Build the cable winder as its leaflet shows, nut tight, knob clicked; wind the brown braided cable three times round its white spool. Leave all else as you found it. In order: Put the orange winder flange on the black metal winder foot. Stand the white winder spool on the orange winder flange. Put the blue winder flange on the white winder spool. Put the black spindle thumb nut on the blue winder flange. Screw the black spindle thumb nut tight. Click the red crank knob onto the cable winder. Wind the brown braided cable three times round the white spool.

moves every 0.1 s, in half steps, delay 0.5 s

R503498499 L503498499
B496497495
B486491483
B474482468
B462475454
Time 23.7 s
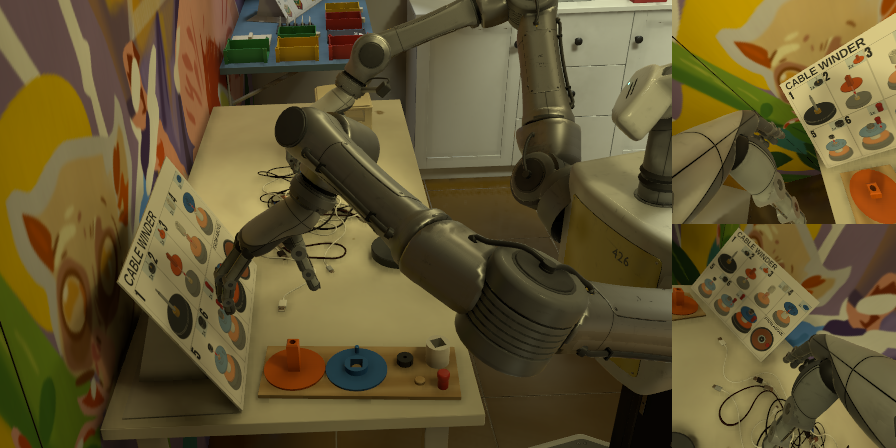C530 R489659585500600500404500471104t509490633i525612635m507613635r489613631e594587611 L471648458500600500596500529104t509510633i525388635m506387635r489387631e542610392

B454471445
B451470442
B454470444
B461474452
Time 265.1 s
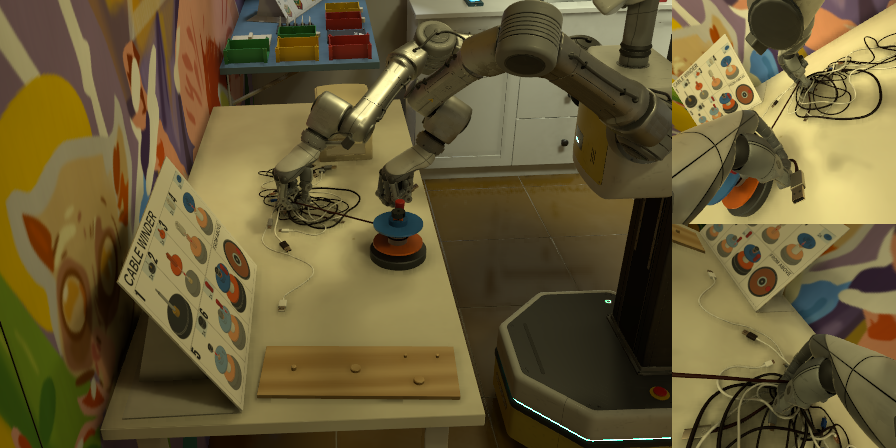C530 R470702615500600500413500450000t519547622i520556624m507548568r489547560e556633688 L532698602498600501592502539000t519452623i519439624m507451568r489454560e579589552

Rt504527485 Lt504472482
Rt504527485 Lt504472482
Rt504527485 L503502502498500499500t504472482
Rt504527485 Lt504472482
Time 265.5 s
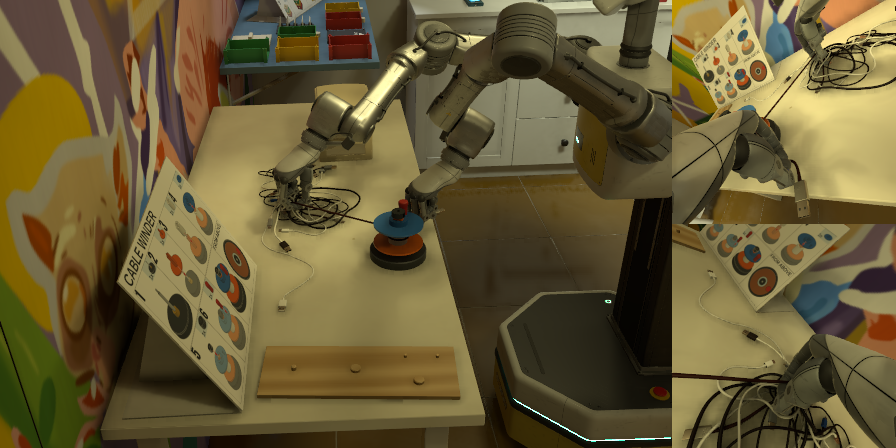C530 R470702615500600500413500450000t519547622i520556624m507548568r489547560e556633688 L542705597498600501587502550000t519452623i519439624m507451568r489454560e578591554

Rt504527485 Lt504472482
Rt504527485 Lt504472482
Rt504527485 Lt504472482
Rt504527485 Lt504472482
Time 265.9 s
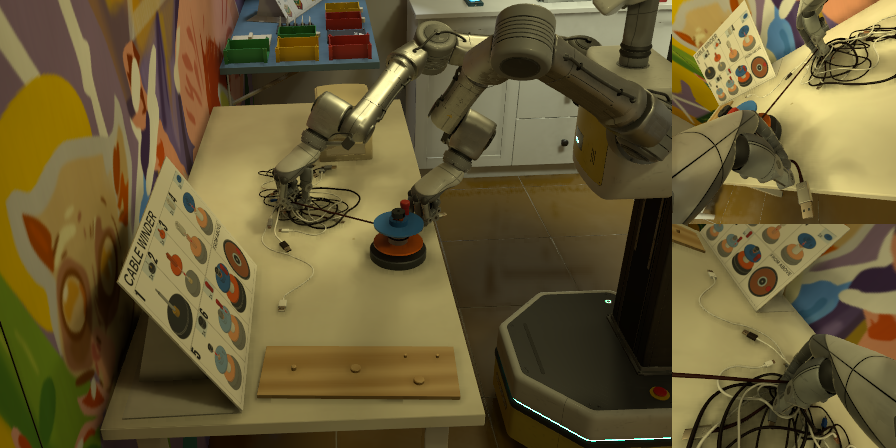C530 R470702615500600500413500450000t519547622i520556624m507548568r489547560e556633688 L542706597498600500586501551000t519452623i519439624m507451568r489454560e578591554

Rt504527485 Lt504472482
Rt504527485 Lt504472482
Rt504527485 Lt504472482
Rt504527485 Lt504472482
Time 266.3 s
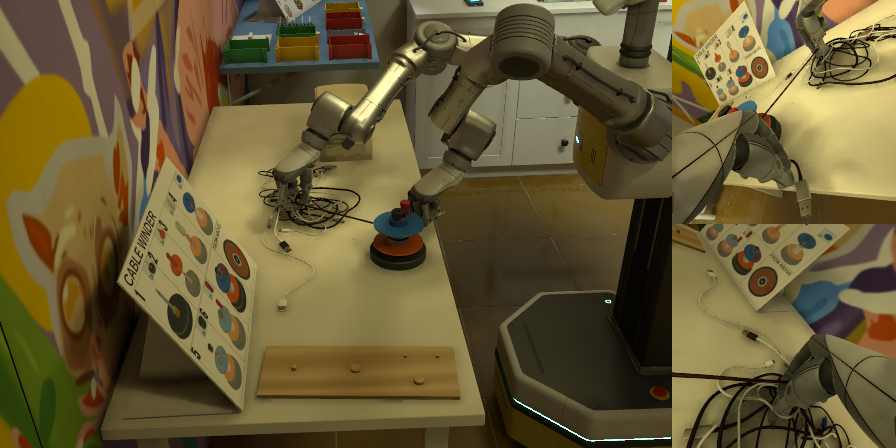C530 R470702615500600500413500450000t519547622i520556624m507548568r489547560e556633688 L542706597498600500586502551000t519452623i519439624m507451568r489454560e577591554

Rt504527485 Lt504472482
Rt504527485 Lt504472482
Rt504527485 Lt504472482
Rt504527485 Lt504472482
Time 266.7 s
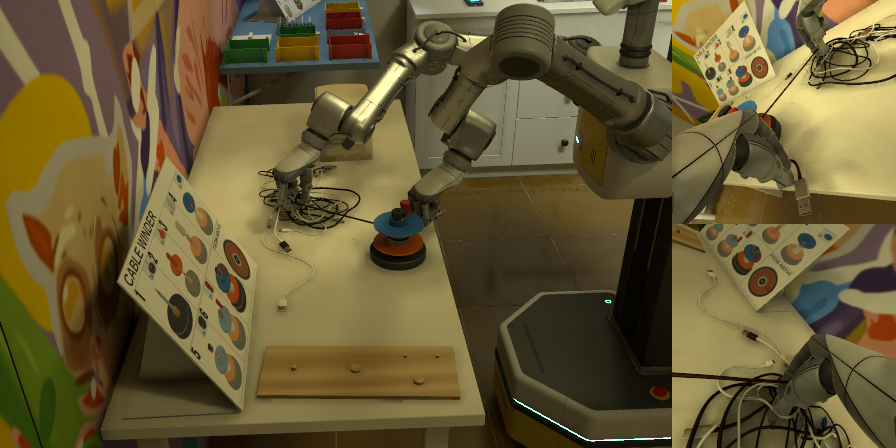C530 R470702615500600500413500450000t519547622i520556624m507548568r489547560e556633688 L542706597498600500586502551000t519452623i519439624m507451568r489454560e577591554

Rt504527485 Lt504472482
Rt504527485 Lt504472482
Rt504527485 Lt504472482
Rt504527485 Lt504472482
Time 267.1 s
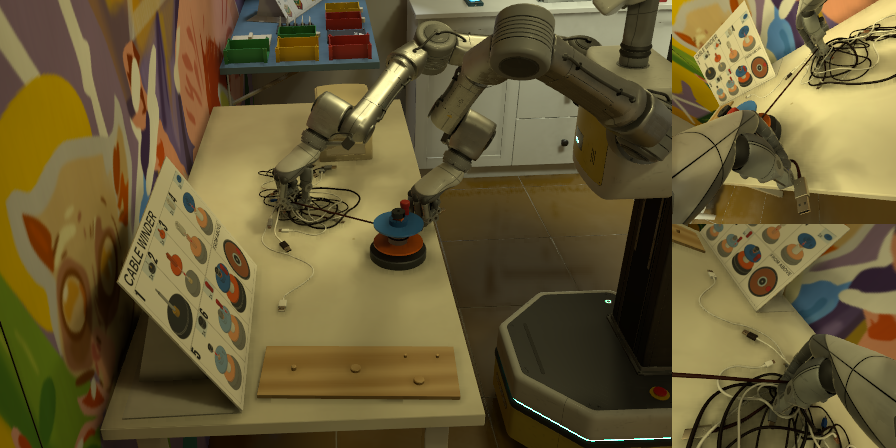C530 R470702615500600500413500450000t519547622i520556624m507548568r489547560e556633688 L542706597498600500586502551000t519452623i519439624m507451568r489454560e577591554

Rt504527485 Lt504472482
Rt504527485 Lt504472482
Rt504527485 Lt504472482
Rt504527485 Lt504472482
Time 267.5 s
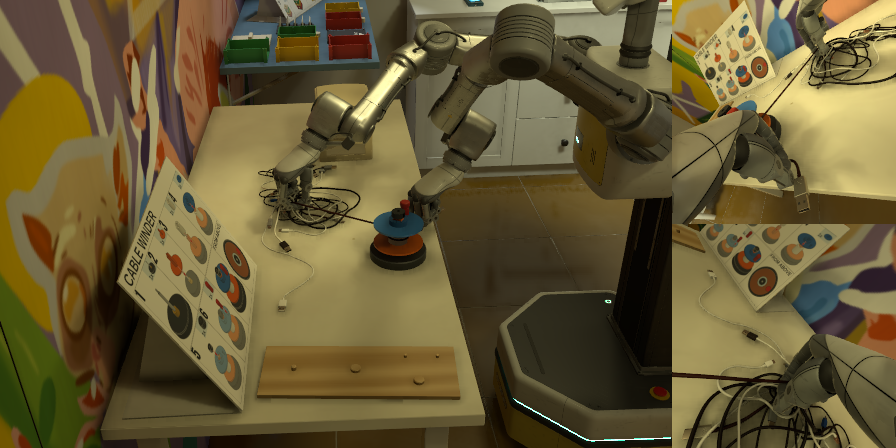C530 R470702615500600500413500450000t519547622i520556624m507548568r489547560e556633688 L542706597498600500586502551000t519452623i519439624m507451568r489454560e577591554

Rt504527485 Lt504472482
Rt504527485 Lt504472482
Rt504527485 Lt504472482
Rt504527485 Lt504472482
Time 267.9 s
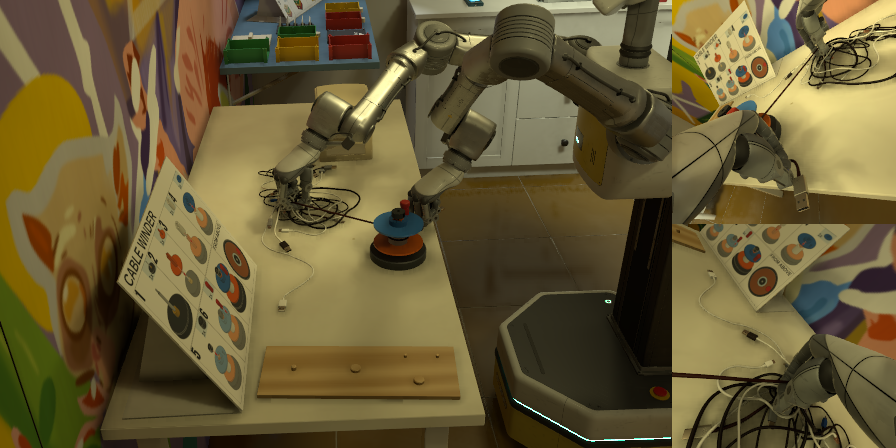C530 R470702615500600500413500450000t519547622i520556624m507548568r489547560e556633688 L542706597498600500586502551000t519452623i519439624m507451568r489454560e577591554

Rt504527485 Lt504472482
Rt504527485 Lt504472482
Rt504527485 Lt504472482
Rt504527485 Lt504472482
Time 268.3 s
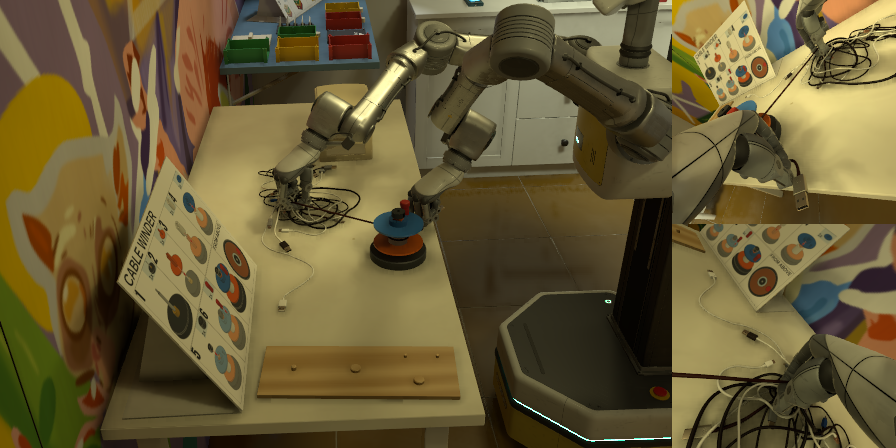C530 R470702615500600500413500450000t519547622i520556624m507548568r489547560e556633688 L542706597498600500586501551000t519452623i519439624m507451568r489454560e577591554

Rt504527485 Lt504472482
Rt504527485 Lt504472482
Rt504527485 Lt504472482
Rt504527485 Lt504472482
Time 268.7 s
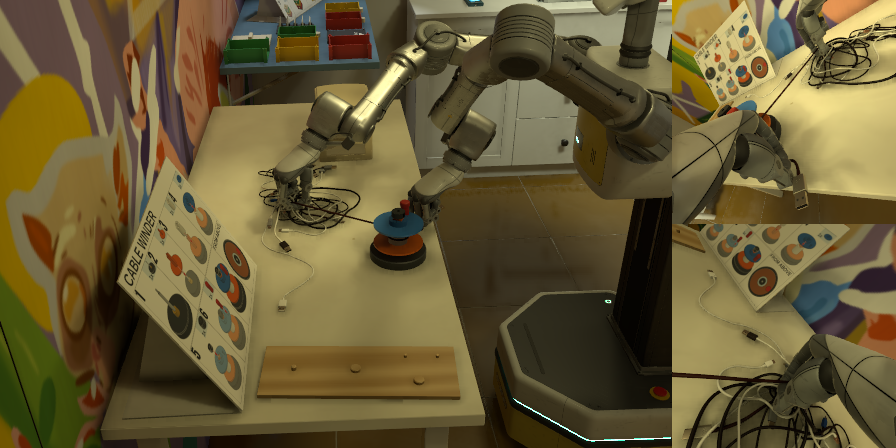C530 R470702615500600500413500450000t519547622i520556624m507548568r489547560e556633688 L542706597498600500586501551000t519452623i519439624m507451568r489454560e577591554

Rt504527485 Lt504472482
Rt504527485 Lt504472482
Rt504527485 Lt504472482
Rt504527485 Lt504472482
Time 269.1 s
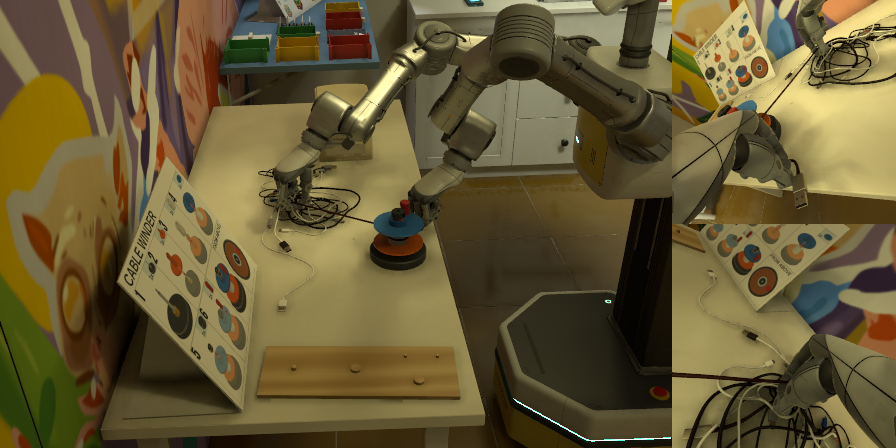C530 R470702615500600500413500450000t519547622i520556624m507548568r489547560e556633688 L542706597498600500586501551000t519452623i519439624m507451568r489454560e577591554

Rt504527485 Lt504472482
Rt504527485 Lt504472482
Rt504527485 Lt504472482
Rt504527485 Lt504472482
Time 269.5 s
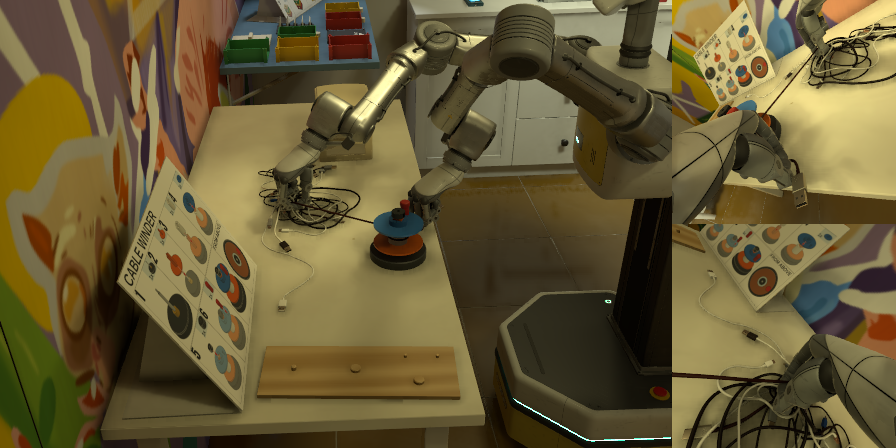C530 R470702615500600500413500450000t519547622i520556624m507548568r489547560e556633688 L542706597498600500586501551000t519452623i519439624m507451568r489454560e577591554

Rt504527485 Lt504472482
Rt504527485 Lt504472482
Rt504527485 Lt504472482
Rt504527485 Lt504472482
Rt504527485 Lt504472482
Rt504527485 Lt504472482
Rt504527485 Lt504472482
Rt504527485 Lt504472482
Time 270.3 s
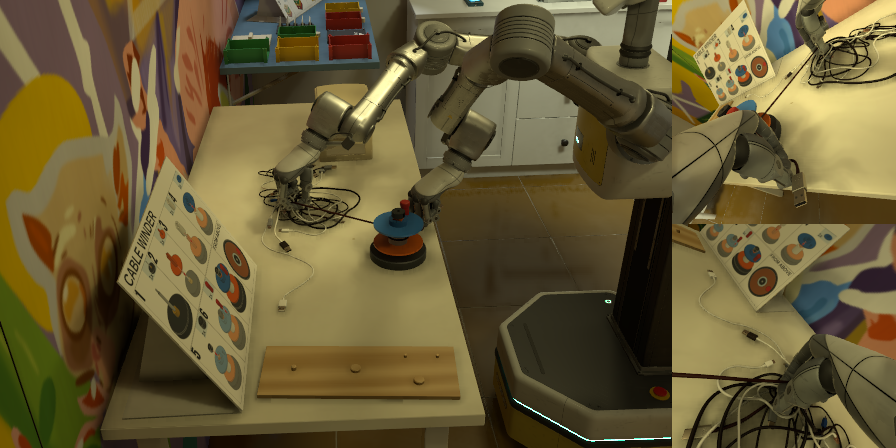C530 R470702615500600500413500450000t519547622i520556624m507548568r489547560e556633688 L543706597499600500586501550000t519452623i519439624m507451568r489454560e577591554

Rt504527485 Lt504472482
Rt504527485 Lt504472482
Rt504527485 Lt504472482
Rt504527485 Lt504472482
Rt504527485 Lt504472482
Rt504527485 Lt504472482
Rt504527485 Lt504472482
Rt504527485 Lt504472482
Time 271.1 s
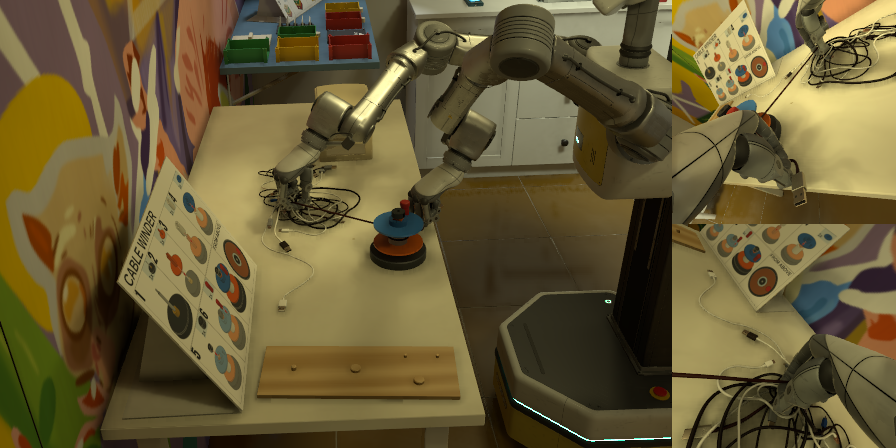C530 R470702615500600500413500450000t519547622i520556624m507548568r489547560e556633688 L543706597499600500586501551000t519452623i519439624m507451568r489454560e577591554

Rt504527485 Lt504472482
Rt504527485 Lt504472482
Rt504527485 Lt504472482
Rt504527485 Lt504472482
Rt504527485 Lt504472482
Rt504527485 Lt504472482
Rt504527485 Lt504472482
Rt504527485 Lt504472482
Rt504527485 Lt504472482
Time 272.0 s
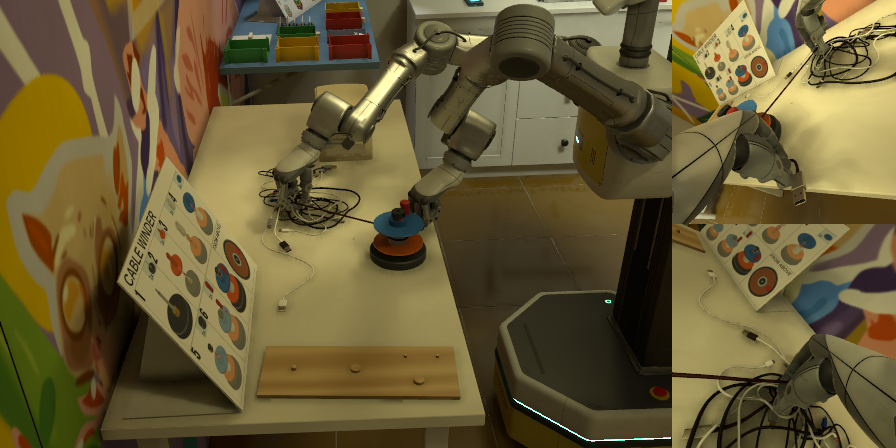C530 R470702615500600500413500450000t519547622i520556624m507548568r489547560e556633688 L543706597499600500586501550000t519451623i519439624m507451568r489454560e577591554

Rt504527485 Lt504472482
Rt504527485 Lt504472482
Rt504527485 Lt504472482
Rt504527485 Lt504472482
Rt504527485 Lt504472482
Rt504527485 Lt504472482
Rt504527485 Lt504472482
Rt504527485 Lt504472482
Rt504527485 Lt504472482
Rt504527485 Lt504472482
Rt504526485i506475481 L503498502501500498500t504472482
R508502498t502516491i504484488m500500502r500499502 Lt502481487i504520487m500500502r500500502
R517506491t498493498i500506497m500497504r500497507 Lt499499495i501505495m500502507r500501506
R523508488t496477500i497522499m500499510r500499508 Lt498514499i499493499m500500509r500504508
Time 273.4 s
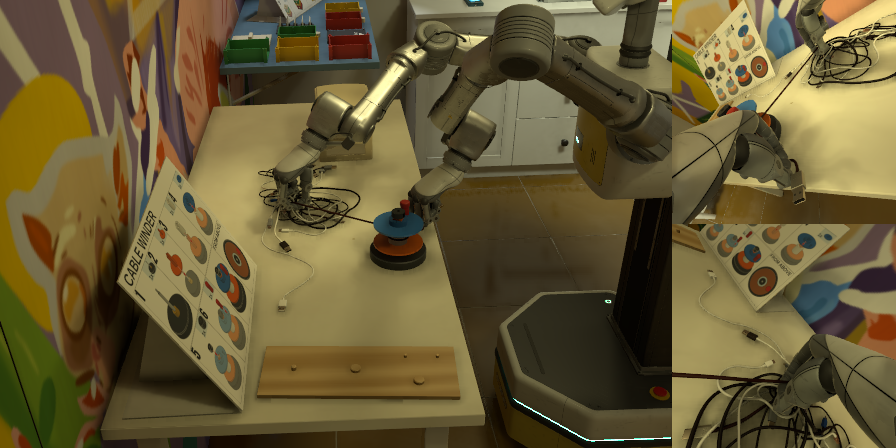C530 R470702615500600500413500450000t519547622i520556624m507548568r489547560e556633688 L543706597499600500586501550000t519451623i519439624m507451568r489454560e577591554

R524508486i497523501m500499506r500498509e501498494 L501496503t497517499i498491500m500501508r500503508
R522508485t496478502i497521502m500500504e502498492 L502480504t497517501i498489502m500500505r500501506
R519508488t498489500m500501504 L505460503t499508501i499495501m500501504
R514504492 L505446503t500501500i500499500m500500502
L504438505m500500502
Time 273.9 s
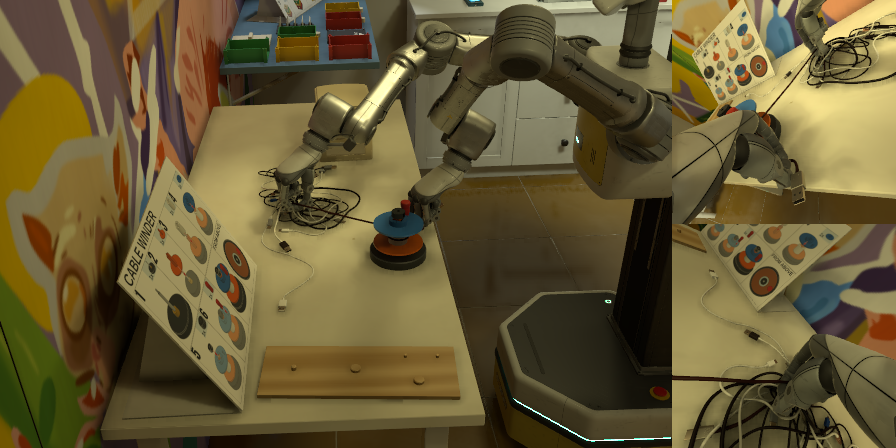C530 R472703613500600500413500450000t519544620i520558622m507547571r489545564e556632689 L543706597499600501586500550000t519454622i519439623m507453572r489455564e578591553

L502430504
R503496502 L502424501e542466480
R502480501 L500416500e548464477
R502460501 L499408497
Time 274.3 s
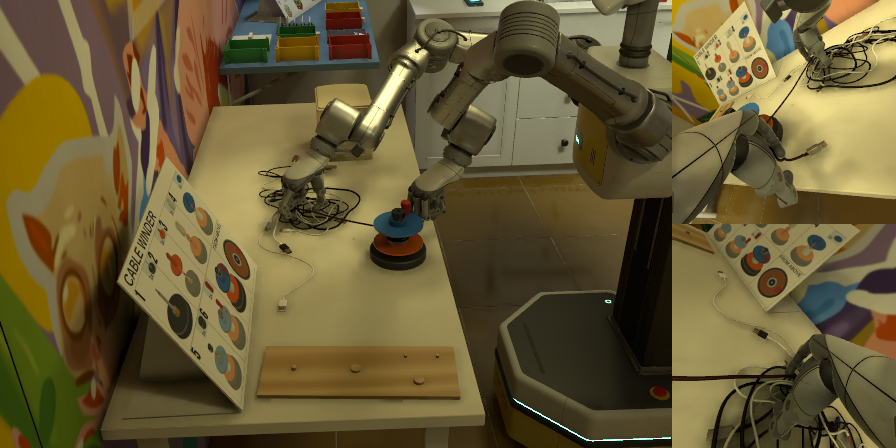C530 R476705610500600500413500450028t515520622i516582624m507547578r489544571e556631688 L543701597499600501586500551013t516470622i518429624m507453579r489457571e581587551

R503442502 L499422497
R503434502 L501446498
R502432504e508468498 L500472500
R504432505e508468498
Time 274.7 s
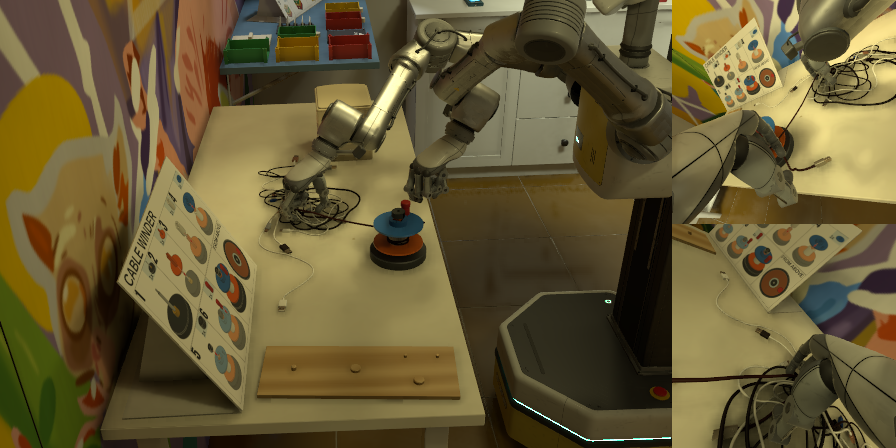C530 R476705610500600500413500450030t515519622i516583624m507547580r489544571e556631688 L543686597499600501586500550011t517469622i518429624m507453580r489456571e591579547

R511440509500498500500e507472509
R519452518500496500500e506472525
R540468538500490500500e509468559 L502498504
R564484556500484500500e513466589
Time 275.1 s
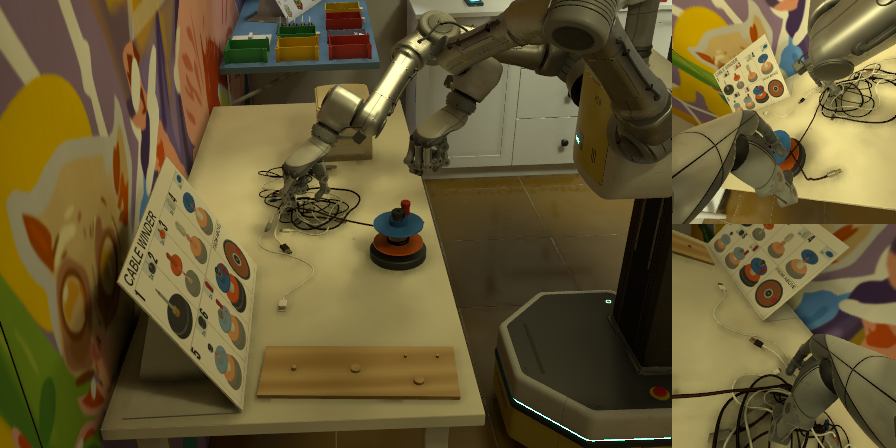C530 R476693610500600500413500450030t515519622i516583624m507547580r489544571e557624689 L543671597499600501586500550011t517469622i518429624m507453580r489456571e598576542

R583496572498480499500e518470608
R592500577499476497500e525474612
R594504581501476498500
R592504580501476498500
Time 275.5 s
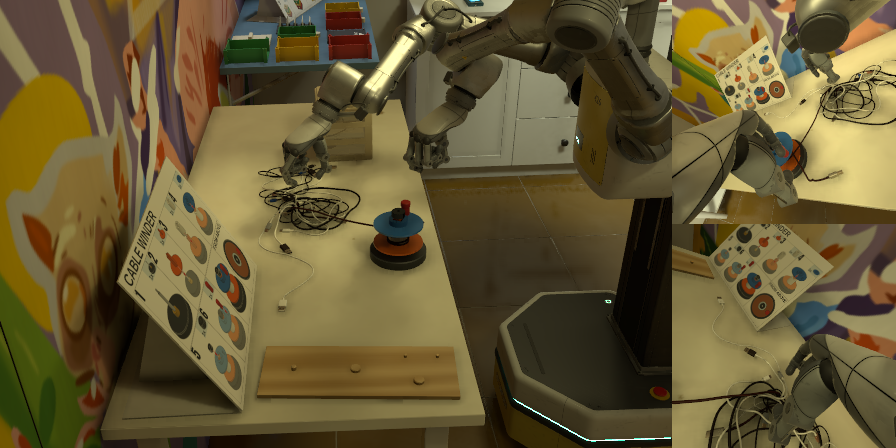C530 R479682613499600500415499448030t515519622i516583624m507547580r489544571e559616696 L543671597500600501586500550011t517469622i518429624m507453580r489456571e598576542

R586504574500478496500
R575504562500482496500
R556504547499486497500e528494551
R537502531501490498500e520494530
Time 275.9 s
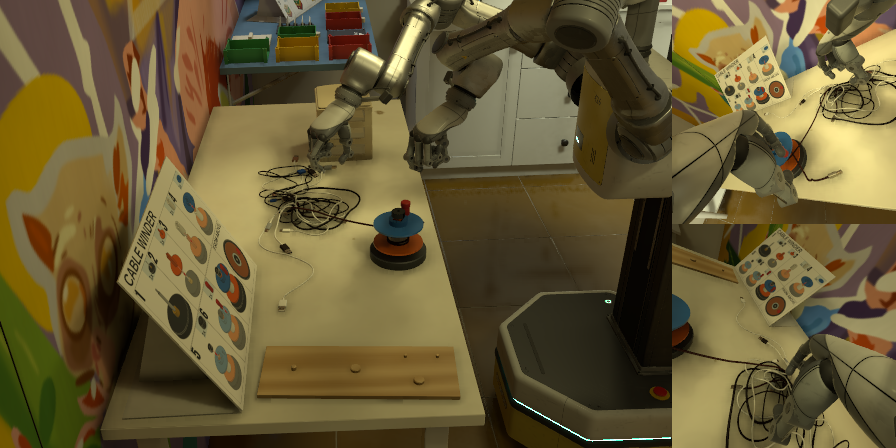C530 R496681627499600499424499436030t515519622i516583624m507547580r489544571e565609720 L543671597499600501586500550011t517469622i518429624m507453580r489456571e598576542

R521500515
hold
hold
hold
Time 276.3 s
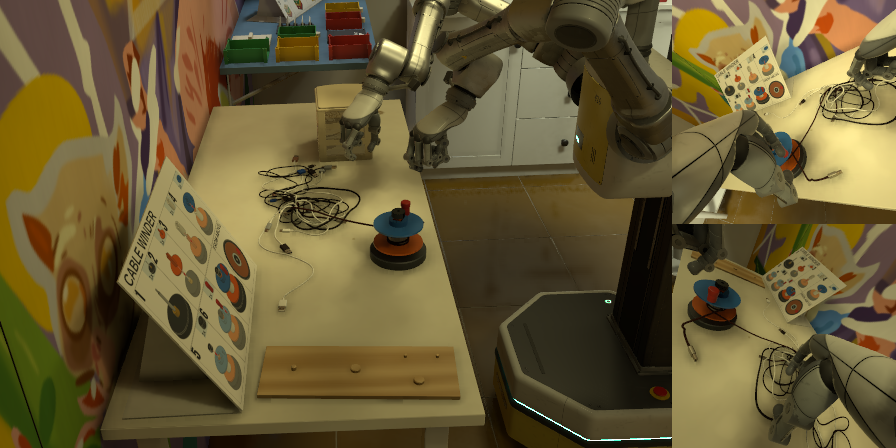C530 R513682642499600499434498425030t515519622i516583624m507547580r489544571e573607737 L543671597499600501586500550011t517469622i518429624m507453580r489456571e598576542

hold
hold
hold
hold
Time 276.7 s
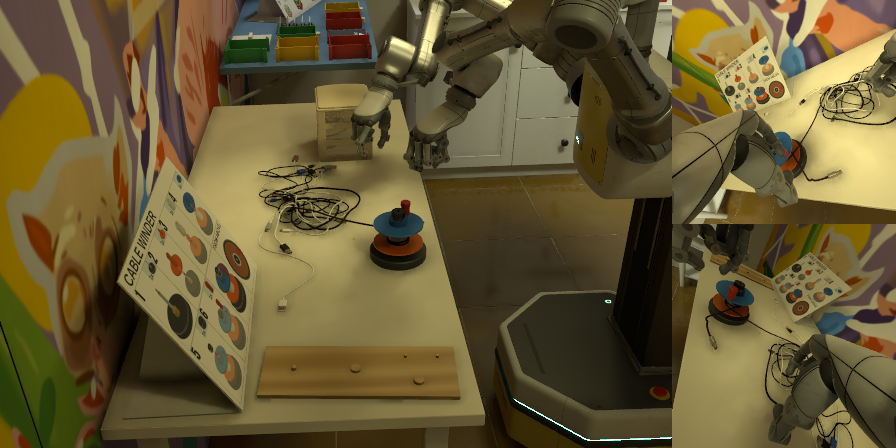C530 R516682645499600500436499423030t515519622i516583624m507547580r489544571e574607739 L543671597499600501586500551011t517469622i518429624m507453580r489456571e598576542

hold
hold
hold
hold
